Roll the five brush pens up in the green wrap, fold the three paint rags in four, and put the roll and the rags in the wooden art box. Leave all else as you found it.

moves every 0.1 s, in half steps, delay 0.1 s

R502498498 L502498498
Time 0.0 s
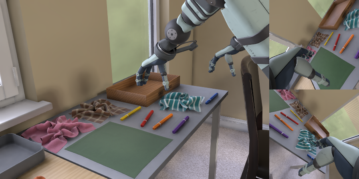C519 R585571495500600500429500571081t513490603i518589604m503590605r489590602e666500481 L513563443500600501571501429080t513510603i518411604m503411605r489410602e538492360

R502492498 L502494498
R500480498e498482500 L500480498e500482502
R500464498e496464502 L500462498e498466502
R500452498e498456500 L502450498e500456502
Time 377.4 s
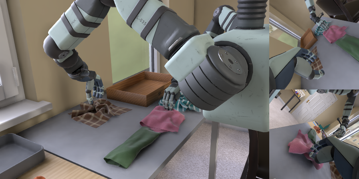C519 R534610498478592468447461424000t514538602i518550605m504548604r490544602e594518524 L462577454503600505458506410040t513487604i518434605m503434605r490434602e489491400

R508510508498500502500
R504506504498500502500
R502502500
hold
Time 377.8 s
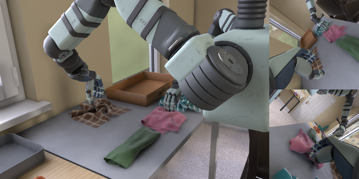C519 R535612500477591466448459425000t514538602i518550605m504548604r490544602e595521525 L462577454503600505458506410040t513487604i518434605m503434605r490434602e489491400

hold
Rt501510496i499490496m500497499
Rt500506498i499492498m500498500
Rt500505499r500501500
R502498500t499499500i499497499m500501500r500504500
Rt499492502i499501500m500503501r500507500
Rt499490502i500503500m500504501r500507500
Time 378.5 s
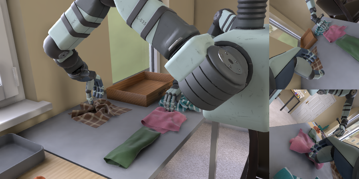C519 R535612500477591467448459425000t513536603i518549605m504549604r490547602e595521525 L462577454503600505458506410040t513487604i518434605m503434605r490434602e489491400

Rt499490502i500504500
Rt500494501
Rt500498500i500501500
hold
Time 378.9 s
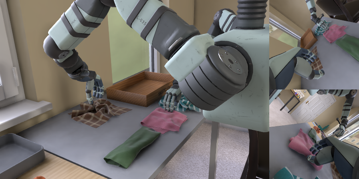C519 R535612501477591467448459425014t512526604i518553605m504552605r490552602e595521525 L462577454503600505458506410040t513487604i518434605m503434605r490434602e489491400

Rt500497500i500503500m500503500r500503500
R502496498m500504500r500504500
R502496500i500503500
R504496500t500495500i500505500m500505500r500505500
R504496500t500497500i500503500m500503500r500503500
R504494502t500495500i500505500m500505500r500505500
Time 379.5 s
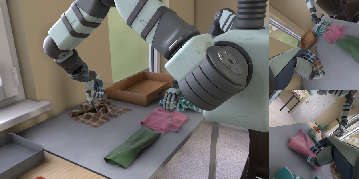C519 R536612501477591467448459425021t512523605i518556605m504556605r490557602e595521525 L462577454503600505458506410040t513487604i518434605m503434605r490434602e489491400

R504494504t500498500i500501500m500502500r500502500
R506492506t500495500i500504500m500504500r500504500
R510488510502500498500t500498500i500502500m500502500r500502500
R512484516504500498500t500496500i500504500m500504500r500504500
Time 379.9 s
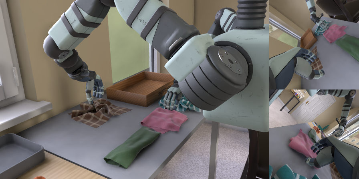C519 R537611502477591467448459425029t512518604i518560605m504561605r490561602e596520525 L462577454503600505458506410040t513487604i518434605m503434605r490434602e489491400

R512482514506500496500i500502500m500502500r500502500
R510480510506500496500t501496500i500503500m500503500r500503500
R502474506508500494500
R492464506512500492500e498460486
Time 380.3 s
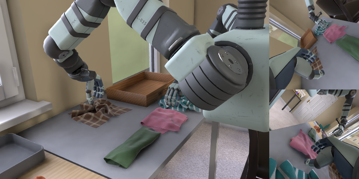C519 R539608506479593470447463424037t512515604i518564605m504564606r490565602e598516524 L462577454503600505458506410040t513487604i518434605m503434605r490434602e489491400

R480454505516500490500
R474448507518502487500
R472448507518502487500
R476458507514502490500
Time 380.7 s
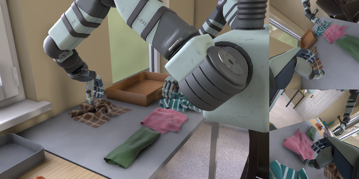C519 R535597508487598482444478420040t513513604i518565605m504565606r490566602e595502518 L462577454503600505458506410040t513487604i518434605m503434605r490434602e489491400

R484472504510502494500
hold
hold
hold
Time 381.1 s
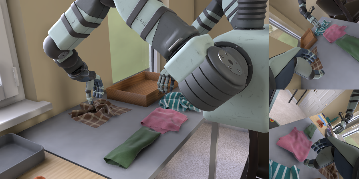C519 R532593509491599488442485420040t513513604i518565605m504565606r490566602e594498516 L462577454503600505458506410040t513487604i518434605m503434605r490434602e489491400

hold
B500499500
B500491500
B501477501
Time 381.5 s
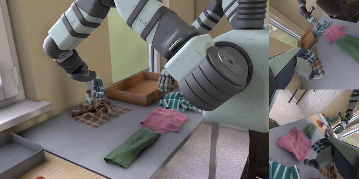C519 R533593509491599488442485420040t513513604i518565605m504565606r490566602e595498517 L462577454503600505458506410040t513487604i518434605m503434605r490434602e490491401

B502464501
L508498508498500502500 B502457501
B502456501
L502498498 B502464501
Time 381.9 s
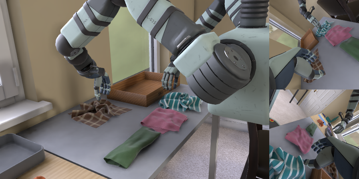C519 R539593521491599488442485420040t513513604i518565605m504565606r490566602e601499528 L469577465502600505458506409040t513487604i518434605m503434605r490434602e497491412

B501478501
hold
hold
hold
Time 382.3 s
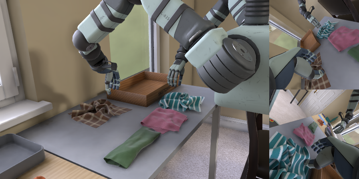C519 R545593531491599488442485420040t513513604i518565605m504565606r490566602e606498537 L475577475502600505458505409040t513487604i518434605m503434605r490434602e502491420

hold
hold
hold
hold
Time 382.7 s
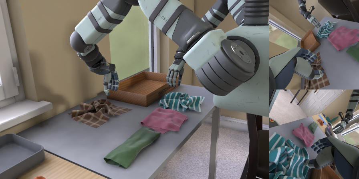C519 R545593529491599488442485420040t513513604i518565605m504565606r490566602e606498537 L475577474502600505458505409040t513487604i518434605m503434605r490434602e502491420

hold
hold
hold
R486498494500502500500 L500502502
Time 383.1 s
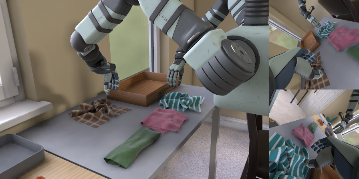C519 R545593529491599488442485420040t513513604i518565605m504565606r490566602e606498537 L475577474502600505458505409040t513487604i518434605m503434605r490434602e502491420

R468498491502502498500 L496506504500502500500
R452496487504504498500 L492510504500504500500
R441496484502506498500 L490514504500504500500
R433496482502506498500 L488516508500504500500
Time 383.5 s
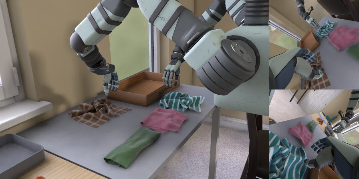C519 R537593528492599490440487421040t513513604i518565605m504565606r490566602e599499536 L473579475502600505456505410040t513487604i518434605m503434605r490434602e500493421

R429496482504506498500 L488518510500504500500
R425496480504506498500 L486520510500504500500
R423496480504506498500 L484522512498504502500
R423496480504506498500 L484526512498506502500
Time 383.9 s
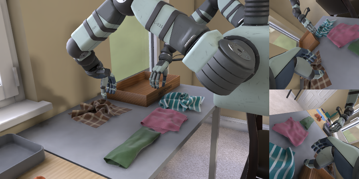C519 R523592524494599492437490423040t513513604i518565605m504565606r490566602e591500535 L471583478502600504454505411040t513487604i518434605m503434605r490434602e497498422

R425496482504508498500 L486526512500506500500
R431496484 L486526512500504500500
R438496486502506500500 L484528512500504500500
R444502488502506500500 L484530512500504500500
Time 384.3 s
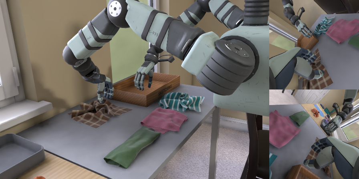C519 R507592521496600494433493426040t513513604i518565605m504565606r490566602e579503532 L467588481502600503450504413040t513487604i518434605m503434605r490434602e493506423

R448510490502504500500 L484534512502504500500
R450526492502504500500 L482540515502504502500
R452542493502506500500 L483546517500504502500
R456550493502504500500 L483548517500504500500
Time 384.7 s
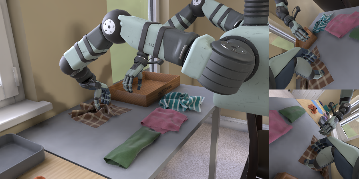C519 R494595519496600496430494428040t513513604i518565605m504565606r490566602e569508529 L463596484502600504448504415040t513487604i518434605m503434605r490434602e488517424

R462552493502504500500 L484546516500504500500
R470544495 L488536510500504500500
R482530497502502500500 L492524506
R492514496 L498512502
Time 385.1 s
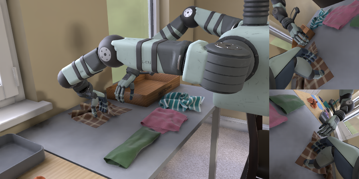C519 R485606518497600497428496430040t513513604i518565605m504565606r490566602e561518527 L459606488503600503445504417040t513487604i518434605m503434605r490434602e485533423

L504502498
hold
hold
hold
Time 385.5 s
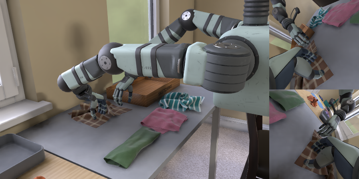C519 R484608517497600497428496431040t513513604i518565605m504565606r490566602e559520526 L458608488503600503445504417040t513487604i518434605m503434605r490434602e484537423

hold
R504500500 L506498498
L508498498
R504498500
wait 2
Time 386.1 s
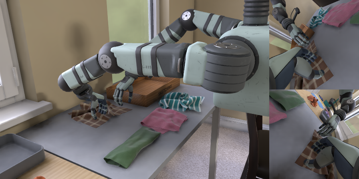C519 R484608517497600497428496431040t513513604i518565605m504565606r490566602e559520526 L459608489503600503445504417040t513487604i518434605m503434605r490434602e485536423

hold
R500504498t500501500i500499500m500499500r500499500 L502502498t500498500i500501500m500501500r500501500
R498510496t500502500m500498500r500498500 L500508500t500493500i500504500m500502500r500502500
R498514492t500505500 L498512500t500499500i500501500m500501500
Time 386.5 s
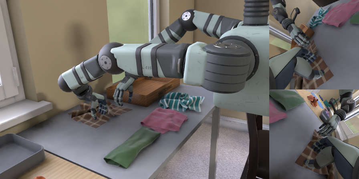C519 R484609518497600497428496431039t513513604i518565605m504565606r490565602e559521526 L458609489502600503445504417039t513486604i518435605m503435605r490434602e485537423

R498514492t500509499i500496500m500498499 L498514502t500496500i500503500m500502500r500502500
R498514494t500501500i500499500m500499500 L500516500t500501500i500501500m500501500
R500516496 L502514498
R502516498 L504514496
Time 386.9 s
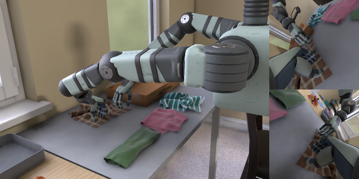C519 R483613516497600497428496431032t513519604i518562605m504563605r490564603e558523526 L457612490503600503445504417033t513483604i518437605m503437605r490436602e485543423

R502516500 L506516496
R502514500 L506512498
R502508498 L504508498
R502502498
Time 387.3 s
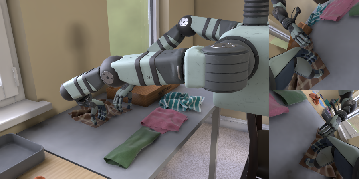C519 R483616516497600497428496431034t513516604i518563605m504563605r490564603e557526526 L457615490503600503445504417034t513484604i518437605m503437605r490436602e485546423

hold
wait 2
R502500500 L506500498
R502504500 L506504498
R502506498 L506506496
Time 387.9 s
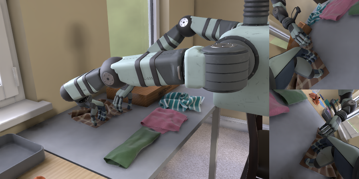C519 R483616516497600497428496431034t513516604i518563605m504563605r490564603e557527526 L457616490503600503445504417034t513484604i518437605m503437605r490436602e485547423

R502508498 L506508496
R502510498t500499500
hold
L504508498
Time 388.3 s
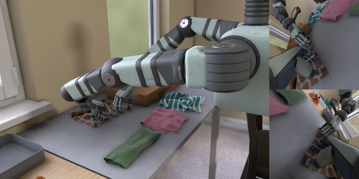C519 R483617516497600498428496431035t513515604i518563605m504563605r490564603e557528525 L457616490502600503445504417034t512484604i518437605m503437605r490436602e485548423

hold
hold
hold
Rr500497500 L504510496t500499500i500501500r500503500
Rt500506500i500497500m500498500r500494500 Lt500494500i500503500m500502500r500506500
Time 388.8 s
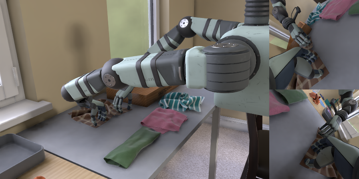C519 R483617516497600498428496431035t513515604i518563605m504563605r490564603e556528525 L457616490502600503445504417034t513485604i518437605m503437605r490436602e485548423

Rt501511498i500494499m500496499 L506508496t500490498i500506499m500503499r500506500
Rt501514498i500492499m500495499r500496500 Lt501488498i500506499m500504499
Rt502517496i500491498m500494498r500497500 Lt501486497i500508498m500505499r500503500
Rt501511498r500497500 Lt501492498i500505499r500503500
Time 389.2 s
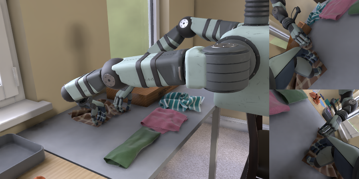C519 R483617517497600498428496431020t513526603i518557604m504559605r490558603e556528525 L457617490502600503445504417020t513475603i518443604m503440604r490442602e485548423

Rm500496500r500496500 L504506496t501493499i500505500m500504500r500503500
Rt499499501i500499501r500496500 L504506496t500498500r500504500
R504506500498500500500t499499501i500499501r500496500 L504506494500500500500m500502500
Rt499497502m500499501r500497500 L504508494t500501501m500502500r500504500
